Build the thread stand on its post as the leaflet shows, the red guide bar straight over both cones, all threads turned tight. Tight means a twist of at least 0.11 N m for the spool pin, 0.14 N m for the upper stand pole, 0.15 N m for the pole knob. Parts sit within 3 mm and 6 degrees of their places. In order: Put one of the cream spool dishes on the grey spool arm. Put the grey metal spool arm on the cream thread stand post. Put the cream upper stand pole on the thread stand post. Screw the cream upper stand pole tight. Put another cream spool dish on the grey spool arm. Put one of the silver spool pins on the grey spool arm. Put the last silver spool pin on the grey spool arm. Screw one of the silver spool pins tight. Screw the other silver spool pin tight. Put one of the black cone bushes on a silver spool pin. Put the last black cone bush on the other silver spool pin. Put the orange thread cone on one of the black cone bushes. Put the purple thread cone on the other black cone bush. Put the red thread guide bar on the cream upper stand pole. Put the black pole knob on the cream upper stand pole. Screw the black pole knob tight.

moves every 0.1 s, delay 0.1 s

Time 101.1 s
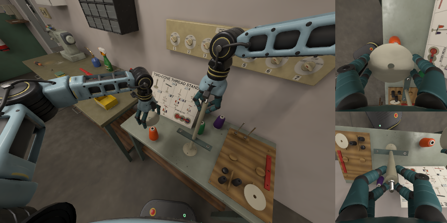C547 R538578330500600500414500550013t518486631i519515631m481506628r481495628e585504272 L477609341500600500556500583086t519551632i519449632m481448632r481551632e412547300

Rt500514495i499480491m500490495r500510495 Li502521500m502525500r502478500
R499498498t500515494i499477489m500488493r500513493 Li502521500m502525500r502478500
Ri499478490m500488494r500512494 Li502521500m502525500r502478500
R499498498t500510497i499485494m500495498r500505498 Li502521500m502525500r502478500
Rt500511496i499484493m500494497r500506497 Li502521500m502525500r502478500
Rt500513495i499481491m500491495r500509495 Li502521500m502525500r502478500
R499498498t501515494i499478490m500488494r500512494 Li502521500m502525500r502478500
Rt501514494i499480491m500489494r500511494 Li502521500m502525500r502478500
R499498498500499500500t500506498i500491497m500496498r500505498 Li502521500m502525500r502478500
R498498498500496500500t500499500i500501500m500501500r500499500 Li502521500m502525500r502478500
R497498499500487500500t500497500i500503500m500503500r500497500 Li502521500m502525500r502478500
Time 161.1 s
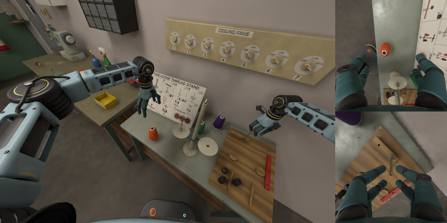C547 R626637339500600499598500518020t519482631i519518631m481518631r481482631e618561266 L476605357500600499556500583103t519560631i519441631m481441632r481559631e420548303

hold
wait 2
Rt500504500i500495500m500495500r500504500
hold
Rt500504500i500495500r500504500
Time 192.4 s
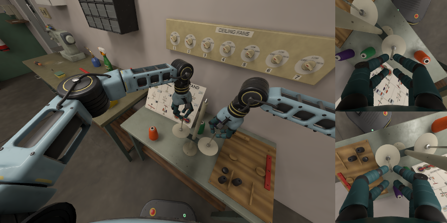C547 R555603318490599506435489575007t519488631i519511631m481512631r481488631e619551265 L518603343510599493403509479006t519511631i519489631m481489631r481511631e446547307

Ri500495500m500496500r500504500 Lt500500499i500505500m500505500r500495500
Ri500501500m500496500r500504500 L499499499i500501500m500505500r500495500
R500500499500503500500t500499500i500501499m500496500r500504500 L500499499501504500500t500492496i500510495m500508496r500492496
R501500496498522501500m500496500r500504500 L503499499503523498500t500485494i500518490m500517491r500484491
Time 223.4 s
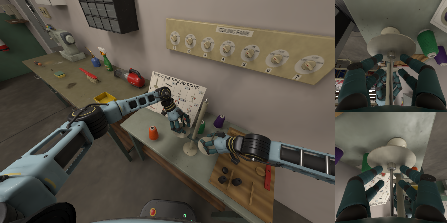C547 R549626317463578549420500440035t518475631i519525631m481524631r481476631e627558245 L521626337551579466555500583034t519525631i519475631m481475631r481524631e437572304

hold
L499499499500493500500t500498499i500505498m500504499r500496499
L500499500500481500500t500489497i500518494m500516495r500483495
L500499500500469500500t500497500i500507499m500506499r500494499
L499499500500463500500t500488497i500519494m500518494r500482494
L499498501500461499500t500503502i500494503m500494503r500507503
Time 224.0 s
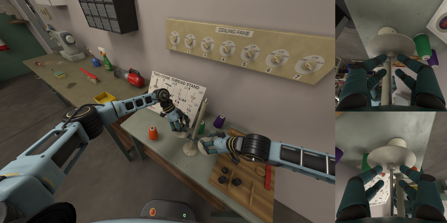C547 R549626317463578549420500440035t518475631i519525631m481525631r481476631e627558245 L522626337556579476539500592019t519519629i519484629m481484628r481515629e431572303

L499498501500460499500i500492503
L500499501500461499500i500489503
L500499500500464500500i500493501r500506501
L500500499500472499500i500499500
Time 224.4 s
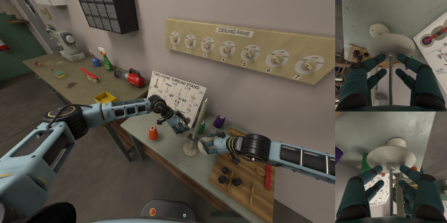C547 R549626317463579549420500440035t518475631i519525631m481525631r481476631e627558245 L522626339561579504493500600026t519521631i519479631m481481631r481519631e421569302

L499501500500483499500m500499500
hold
L499502499
L499501499
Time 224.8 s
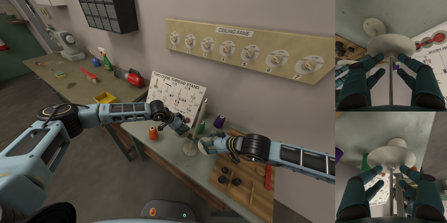C547 R549626317463578549420500440035t518475631i519525631m481525631r481476631e627558245 L522626340559579519469500595028t519522631i519477632m481479631r481522631e419567302

hold
Li500501499
hold
Lt500494500i500507500m500506500r500494500
Lt500494499i500507499m500507498r500494499
Lt500486495i500521492m500522491r500479492
Lt500477489i500533482m500534481r500467482
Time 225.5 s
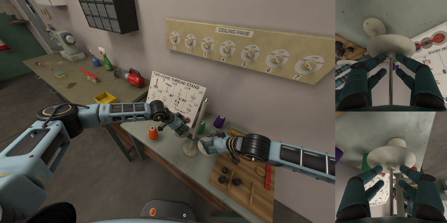C547 R549626317463579549420500440035t518475631i519525631m481525631r481476631e627558245 L522626340558579519469500595018t518517631i519483631m481483631r481517631e419567302

Lt500479490i500532482m500531482r500469482
Lt500486494i500522489m500513493r500486493
Lt500492497i500514494m500505498r500494498
hold
Lt500491497m500506498
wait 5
L499500499500501500500
L499500499500507500500
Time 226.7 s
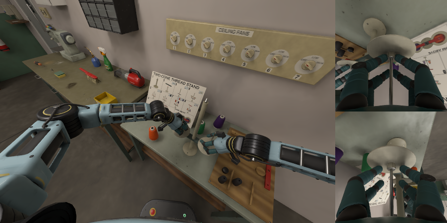C547 R549626317463579549420500440035t518475631i519525631m481525631r481476631e627558245 L522627340558579519469500595012t518514629i519486629m481495627r481507627e419568302

L499500498500514500500
L499500498500519500500
L499500498500521500500t500490496i500517493m500508496r500491496
L500500498500522500500t500487495i500521491m500512494r500487494
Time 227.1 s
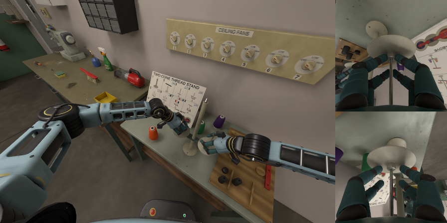C547 R549626317463579549420500440035t518475631i519525631m481525631r481476631e627558245 L522627339560579510484500599012t519514629i519486630m481495627r481507627e420568302

L500500498500522500500t500485493i500524488m500515491r500484491
L500500498500522500500t500483492i500528485m500518489r500481489
L500500497500522499500t500481491i500531482m500521486r500478486
L499500497500522499500t499479489i500534478m500524483r500476483
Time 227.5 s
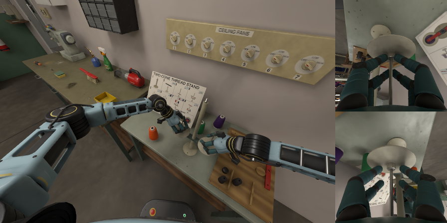C547 R549626317463579549420500440035t518475631i519525631m481525631r481476631e627558245 L522627338561579494509500600011t519513629i519486630m481495627r481506627e423570302

L499500497500523499500t499479490m500524484
L500500497501523500500
L500500497501523500500t499480490
L501499496500522500500
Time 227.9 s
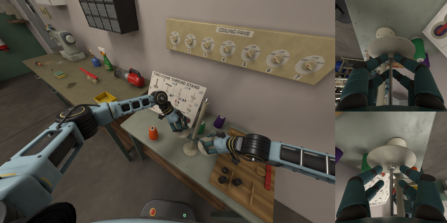C547 R549626317463579549420500440035t518475631i519525631m481525631r481476631e627558245 L521627338557579478535500594010t519512628i519487630m481496627r481506627e429572303

L501499496500521500500
L502499496500515499500
Li501531480
hold
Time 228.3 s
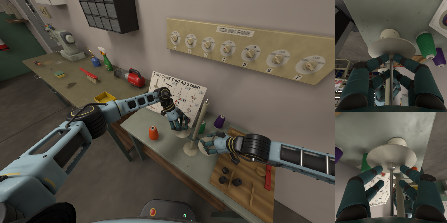C547 R549626317463579549420500440035t518475631i519525631m481525631r481476631e627558245 L521627337552579467554500584008t519512628i519488629m481496627r481506627e436572304

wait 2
Lt500490496i500517492m500513493r500487493
L504498496t501500500i500499500m500501500r500501500
L503497496t500502500i500498500m500498500r500502500
L503497496t499504500i500496500m500496500r500504500
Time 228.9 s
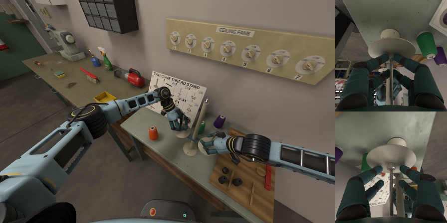C547 R549626317463579549420500440035t518475631i519525631m481525631r481476631e627558245 L521627337551579466555500583009t520512628i519487629m481495627r481506627e437572304

Lt499509501i500492500m500488501r500511501
Lt499512502i500490501m500485503r500513503
Lm500486503r500513503
Lt499504501i500495501m500490502r500509502
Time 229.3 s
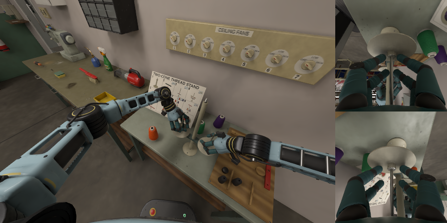C547 R549626317463578549420500440035t518475631i519525631m481525631r481476631e626558245 L521626337551579466555500583025t519521629i519480630m481486628r481515629e436571304

Lm500494502
Lm500496501
Lr500502501
hold
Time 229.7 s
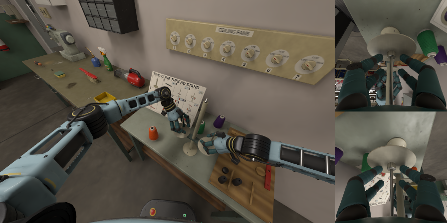C547 R549626317463579549420500440035t518475631i519525631m481525631r481476631e627558245 L521626337551579466555500583034t518525630i519475631m481476631r481524631e437572304

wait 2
L499499500500487500500t500496501i500503501m500503501r500497500
L500499500500474500500t500495499i500509498m500509498r500490497
L499499500500464500500t500497500i500503500m500503500r500497499e464494496
L499498500500461500500t500492498i500513496m500513496r500486496
